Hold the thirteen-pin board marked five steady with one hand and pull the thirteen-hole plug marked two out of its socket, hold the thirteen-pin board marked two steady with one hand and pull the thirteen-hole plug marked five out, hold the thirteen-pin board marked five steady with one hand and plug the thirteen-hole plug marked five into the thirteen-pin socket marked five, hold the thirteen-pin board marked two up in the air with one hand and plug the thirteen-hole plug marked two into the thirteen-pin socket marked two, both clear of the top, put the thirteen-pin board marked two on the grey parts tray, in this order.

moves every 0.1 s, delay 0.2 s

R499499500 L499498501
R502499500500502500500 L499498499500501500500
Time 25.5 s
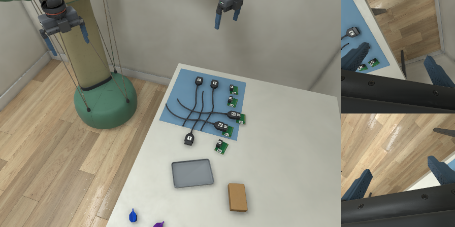C553 R412628417500600500580500560110e290554388 L567648489500600500580500560110e535640602

R507499500501504501496 L499497496500503500500e505493492
R516498498503508502500 L499497491500507500500e509485491
R527498496505513502491 L501495487500510500495e512479489
R539498494506519503500 L502494481500514500500e514474485
R548498493508524503495 L503492476500518500497e516470480
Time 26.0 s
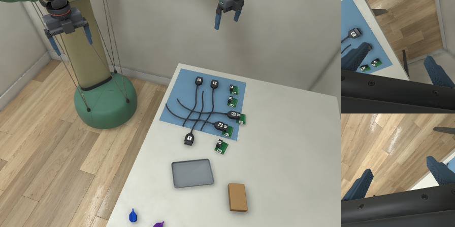C553 R417628417498600503585500553101e295554387 L567648487500600501584500555105e537637602

R555497493509527503500 L503491470500522500500e516468474
R556497492510527502495 L504490467500525500497e515466469
R557496492510528500500 L503488464500527500500e514463465
R557496492511529499495 L503487461500529500496e510469460
R558496492511529498500 L503487460500529500500e504481454
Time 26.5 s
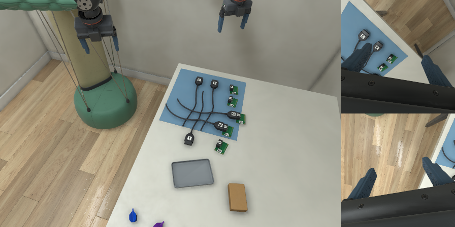C553 R444628413497598520599501512091e319554384 L570645472500600502598500520099e545621594

R558497492510529497495 L503488460500529500497
R558496492510529496500 L504488461500529500500
R557497492510529495495e539514504 L504489462500529499496
R559496492509529494500 L504488460500530499500
R558496491508529493495 L503489461500529499496e492487451
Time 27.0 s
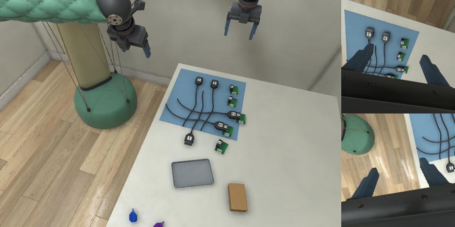C553 R475627409515592536592501461076e339559385 L573640452500600503595501468088e547610575

R559495491508530491500 L503487460499529499500
R557496491507529491495 L503489462500529499497
R557497492506529490500 L503490461500529499500
R559496491505529489496 L504489460500529499497
R559497492504529489500 L505490459500529499500
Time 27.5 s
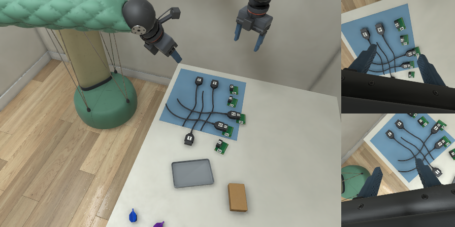C553 R506626405543583534561501421066e354563387 L576635431502600503566501425081e545603554

R558498492503528490496 L504491459499529499496
R558497492501526490500 L504491460499529498500
R559498493500525489496 L503492460499529498500
R556500493500523490500e557490528 L503494463500525499500
R556501493499522491500e564492534 L502496465500523499497
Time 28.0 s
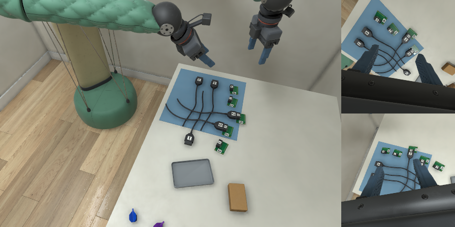C553 R538626400568572512516501401054e373560393 L580631410504600501519500402074e538594532

R550501494498518493500e560499535 L502496471499518499500
R541501496498514494500 L501499478499514499500
R528501497498510496500 L500499485499510499500
R518500498499506497497 L497499490500507499500
R507498499499503498497 L497498496500503499500
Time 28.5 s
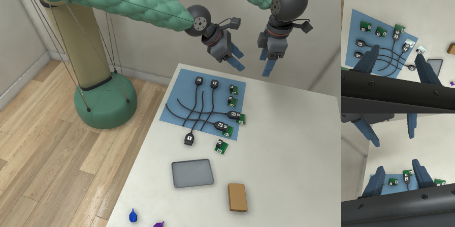C553 R565628397577563489485501401054e398552408 L582631394504600499485500401071e528586513

R500498500499502499497
L498498501
hold
R498499502
hold
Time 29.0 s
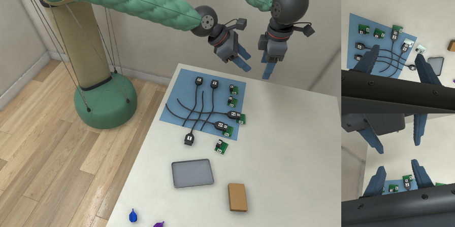C553 R568628396577562485480500402051e404553412 L582631392505600499480500402071e525585509

R497498502
hold
hold
hold
R497499502 L497499502
R498503502e508523503 L497503501e484499479
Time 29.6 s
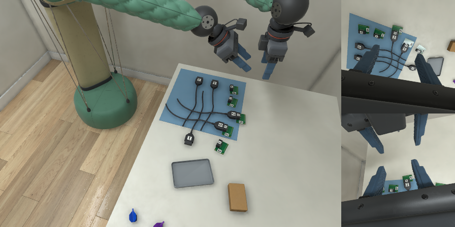C553 R569628396577562485480500402051e404553412 L582631392505600499481500402071e525585509

R498508502e508528503 L498508501e483504479
R497513502e507533503 L498512501e482510479
R497515501e507536502 L497516501e483515479
R497521501e507541503 L497521501e483520479
R497524501e508543503 L498525501e483523479
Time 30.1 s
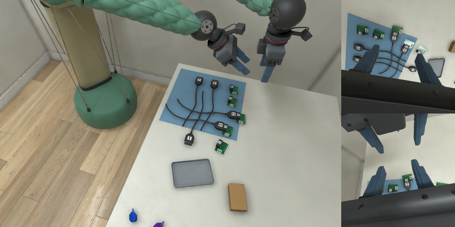C553 R569633396577562484480500402051e404557412 L582635392505600499481500402071e526588509

R497528502e508545503 L497528501e482524479
R498528503e508545503 L497528501e483524479
R498524502e508542503 L497523501e483521479
R497521502e507540503 L497521502e483520480
R497518502e507537503 L497518502e483517480
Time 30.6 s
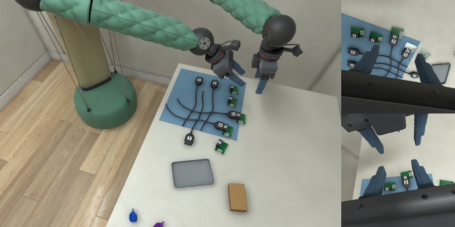C553 R569648396577562485480500402051e404570412 L582650392505600499481500402071e525601509

R497516502e507536503 L498516501e483515479
R497518502e507537503 L498518501e483516479
R497520502e507539503 L498520501e484519479
R498522501e507540503 L498521501e484521480
R498522501e507541503 L497521501e484521480
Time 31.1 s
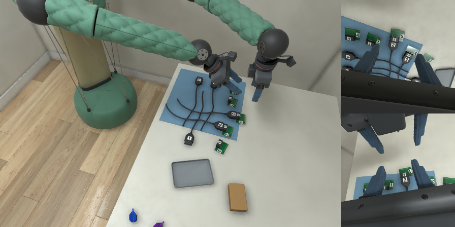C553 R568658396577562485480500402051e404581412 L582661392505600499481500402071e525612509

R497522502e506540503 L497522501e484521481
R497522502e506541503 L497522501e484521481
R497521502e507540503 L498521501e484521481
R498522502e507541503 L498522501e484522481
R498522502e507541503 L498523501e484522481
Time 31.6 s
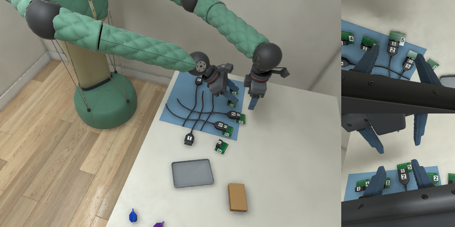C553 R568671396577562484480500402051e404594412 L582673392505600499481500402071e525624509

R498521501e506540503 L497521501e485521481
R497521501e506539502 L497521501e485521482
R497521501e506539503 L498521501e485522482
R498521502e506539503 L498521501e485522482
R498520502e506539503 L498520501e485521482
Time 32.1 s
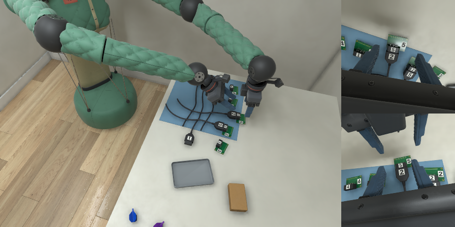C553 R568683396577562485480500402051e405606412 L582686392505600499481500402071e525637508

R498516502e505536502 L498516501e485518482
R497510501 L498510501e485511482
R497504501 L497504501e485505483
Re507517502 Le485500482
R498498502
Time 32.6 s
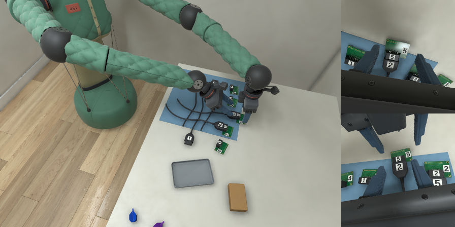C553 R568692396577562484480500402051e404617412 L582695392505600499481500402071e525647508

hold
hold
hold
R499503501 L497503502500500501500
R501509501 L497508502500501503500
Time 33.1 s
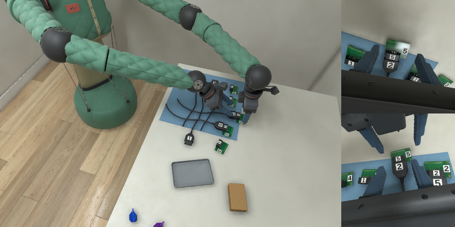C553 R569692396577562484480500402051e404617413 L582695392505600499481500402071e525647508

R504516501 L498516502500501503500
R506520500 L497520501500501502500
R504517500 L498518502500500501500
R502511501 L498511502
R499503501
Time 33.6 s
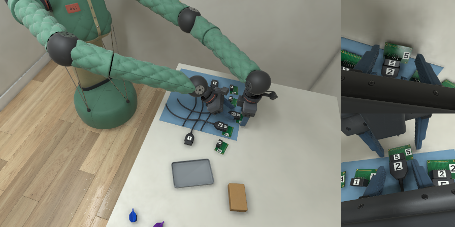C553 R571700396577562485480500402051e407623414 L582702392501600500479500402071e523650506

R498499502 L497500502
hold
hold
hold
R498498501500500500472 L497500502500500500471
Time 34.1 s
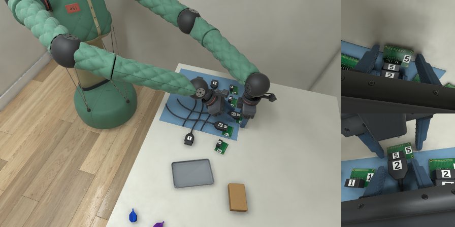C553 R572702396577562484480500402051e409626415 L582704392501600500479500402071e523652506

hold
hold
hold
hold
R497498502
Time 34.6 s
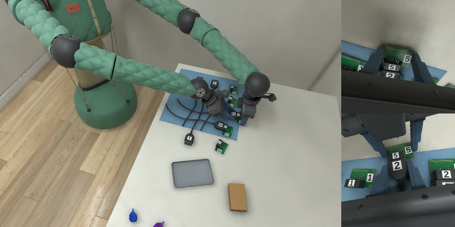C553 R572702396577562485481500402035e409626415 L582704392501600500479500402054e523652506

hold
L497499501
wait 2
R495498502
R493497503 L498499501
R490497503 L499499500
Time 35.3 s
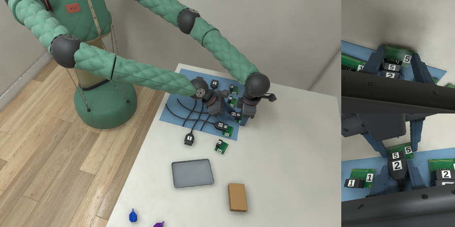C553 R572702396577562485480500402035e409626415 L582704392501600500479500402054e523652506

R488496504
R487496504
R488496505
R492496504
hold
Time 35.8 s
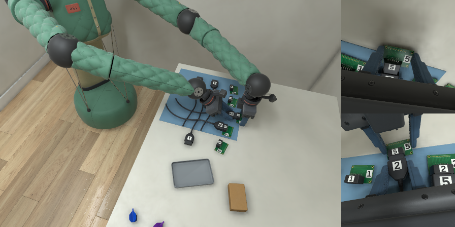C553 R569702396577562484480500402035e407624413 L582704392501600500480500402054e522651505

hold
R498498501
hold
hold
R497497502 L497499502
R496496502
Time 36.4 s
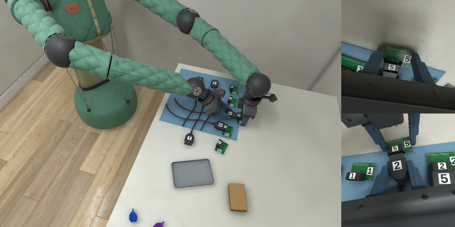C553 R568701396577562485480500402035e406623413 L583704392501600500480500402054e522651505

R496496502 L496499503
R497497502
hold
hold
R497493502
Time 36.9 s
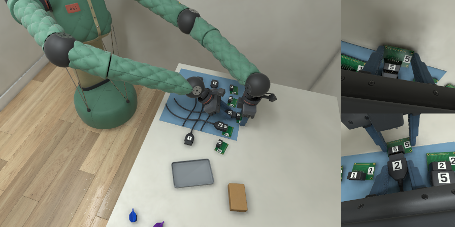C553 R568701397577562485480500402035e405623412 L582704392501600500479500402054e523652506

R495487504e504503502
R491484512500497500500e498498499
R487486523500494500500
R484492531500491500500
R484500535500490500500 L498499501500500500516
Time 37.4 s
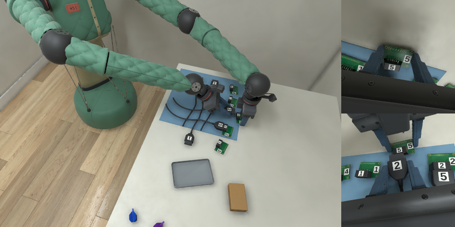C553 R566697399577562487483500401035e404619412 L582704392501600500479500402054e523651506

R486509530500492500500
R489515524501494500500
R493516514
R496511506
R497505502
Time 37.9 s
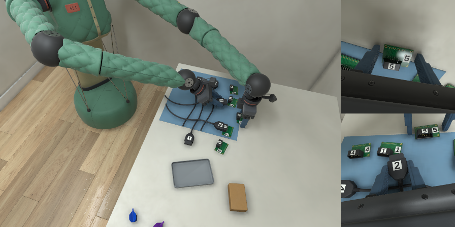C553 R560700413579562498496501400035e398618408 L582704392501600500479500402069e522651505

R498501501499500499517
hold
R498500501500500500500
hold
hold
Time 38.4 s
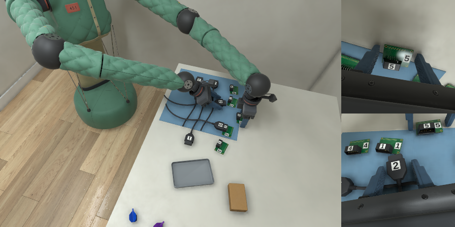C553 R560702413579561497497500400052e398621407 L582704392501600500479500402070e522651505

hold
R496495502 L497495502
R494488502e502500501 L497490502
R492478499500501500500e498493500 L496481501
R489471493500503500500e496489499 L492475498499501500500
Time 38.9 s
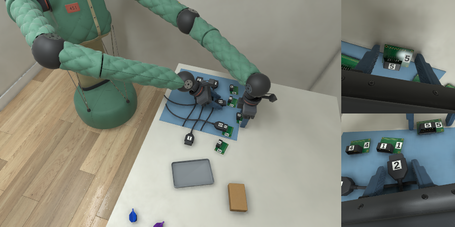C553 R560702414579562498497500400052e398620407 L582704392501600500479500402070e522651505

R488478478500508500500 L483479490499504499500
R489489463500512500500 L475487482499506499500
R490500455500515500500 L470496476500508499500
R491501453500516500500e504513500 L470500476500508498500
R492501459500514500500 L472501480499507498500
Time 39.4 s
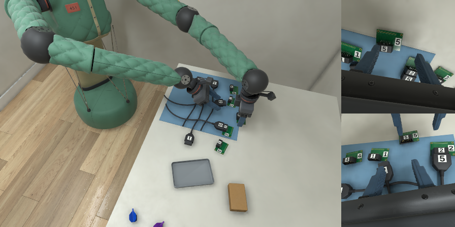C553 R556693402578562488484500401052e393613406 L576696386502600499473499404070e521648503

R493499466499512500500 L477499485499506499500
R494500477499509500500 L484498490499504499500
R495499485499506500500 L488498493500503499500
R496499493500503500500 L494499499
R498498498
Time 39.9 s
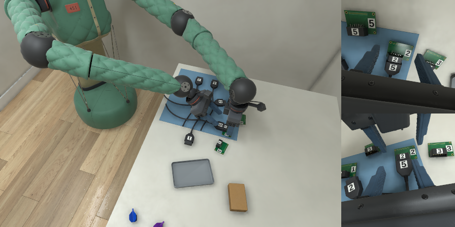C553 R553694384573562471464500407052e392616404 L565697377504600498463500407070e514648496

L497498502
hold
R498499501 L497498502
R499503500 L497502502
R501507500 L497506501
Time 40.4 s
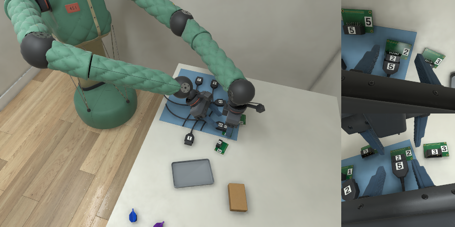C553 R553694382573562470462500407052e392616404 L564697376504600498462500407070e513647495

R504513499 L497511501499501501500
R505515498e517520508 L497513501
R503513498e516519507 L497512502500500500500
R501507499e512515506 L496507502
R499503500 L497502503
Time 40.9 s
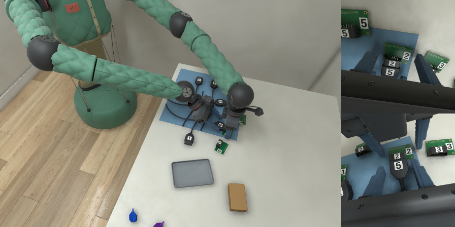C553 R555700382573562471462500407052e395620405 L564703375503600498462499408070e513650495

hold
hold
R498499501500501500471 L497498502500500500472
hold
hold
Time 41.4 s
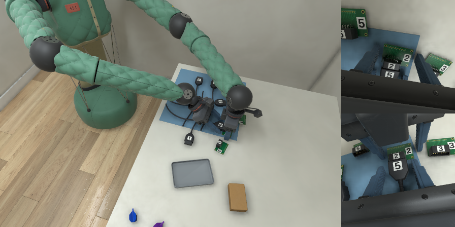C553 R556701381573562470462500407052e396622406 L564704375504600498462500408070e512651495

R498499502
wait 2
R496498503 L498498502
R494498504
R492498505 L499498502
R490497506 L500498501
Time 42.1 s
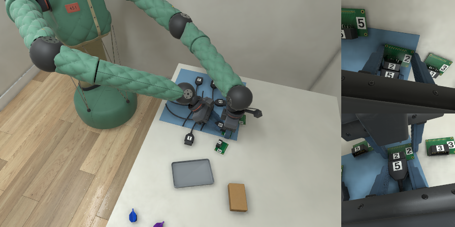C553 R556701381573562470461500408035e396622406 L564704375503600498462500408054e512651494

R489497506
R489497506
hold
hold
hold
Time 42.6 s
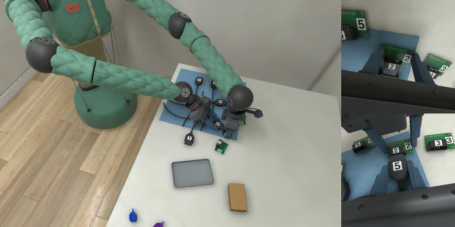C553 R553701383573562470461500408035e393622404 L565704375504600498462500408054e511650494

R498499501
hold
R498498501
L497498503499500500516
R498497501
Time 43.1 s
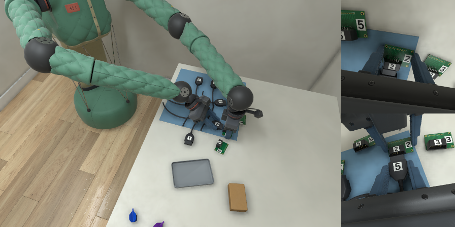C553 R552701383573562470462500408035e393621404 L565704375504600498462500408054e511650493

R497495502
R496490502
R496486503500499500500
R500483506500498500500e508494506 L497494503
R505483511500496501500 L497489503
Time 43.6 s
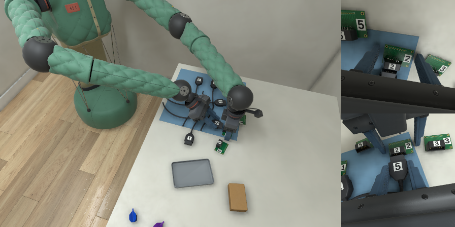C553 R552699383573562470462500408035e392620403 L565704375504600498462499408070e512650494

R512488517500494502500 L501481506500499501500
R518494520501492502500 L507475511501497501500
R520498520501492502500 L516480520501494502500
R520498519501492501500 L525491529501491504500
R515498516500494501500 L528501533501490505500
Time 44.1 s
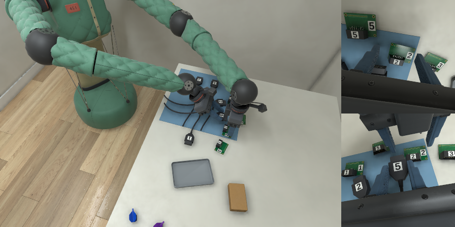C553 R558694390574564478471500404035e396615407 L568697378503600499465500406070e513648495

R512499514500494501500 L526502531501491504500
R507498510 L517501523501494503500
R503498506500498500500 L511499516501496502500
R501497504 L503498509
R499498502500499500500 L499498506500499500500
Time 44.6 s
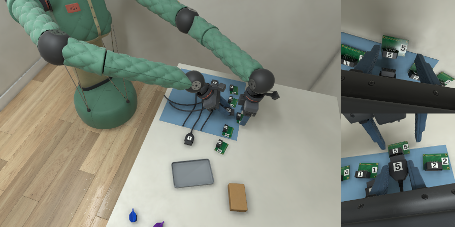C553 R565694396574565485480500402035e402619411 L581697391496600500478499402070e520648502

hold
R498498501 L497498503
hold
hold
L496497502
L496496502
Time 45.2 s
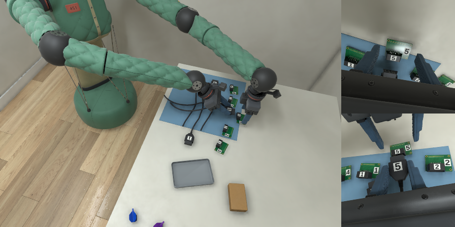C553 R566694397574565486482500402035e403620411 L582697392495600501480500402070e520648503

L495496501
hold
hold
hold
R500500501 L497502504
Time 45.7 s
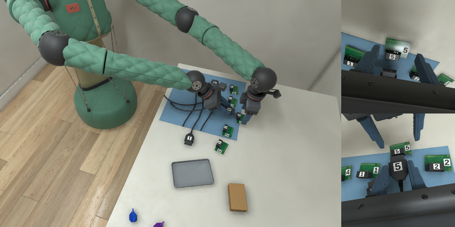C553 R566694397574565486482500402035e403619411 L582697392495600501480500402070e520647502

R502504500 L497507504501500500500
R503509500500501501500e513522508 L497512504
R504511500e515521510 L496514503
R503509500 L497513504500499501500
R501506501 L496508504
R499502501 L494502504500500500500
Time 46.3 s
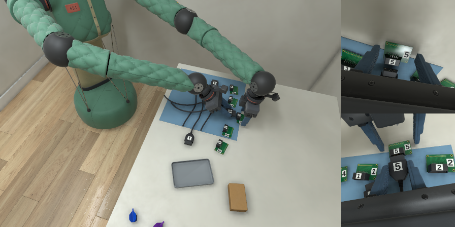C553 R568698396574566486481500402035e405622413 L582702392495600502480501402070e519649501

hold
L495499505
hold
L495499505500500500472
hold
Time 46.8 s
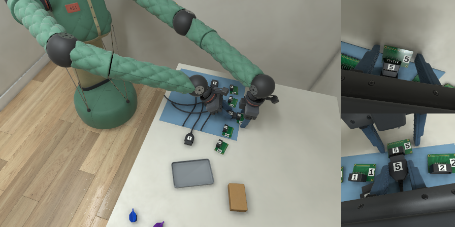C553 R569700396574566485481500402035e407623413 L583704392494600502480501402070e517649499

hold
hold
hold
hold
hold
hold
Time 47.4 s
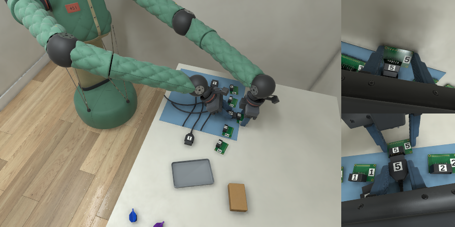C553 R569700396574566485481500402035e407624413 L583704392494600503480501402054e516648498

R498497501501500499500
R499497501
R500497500502500499500
R501497501
R501498501
R501498502
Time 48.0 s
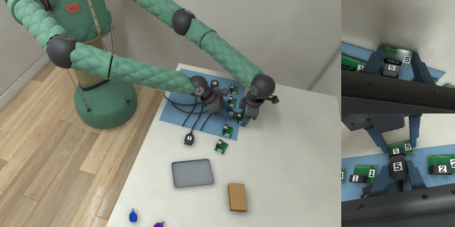C553 R569700396574566487481502402035e406625413 L583704392494600503480501402054e516648498

R501498501
R502498501
hold
hold
R499497501
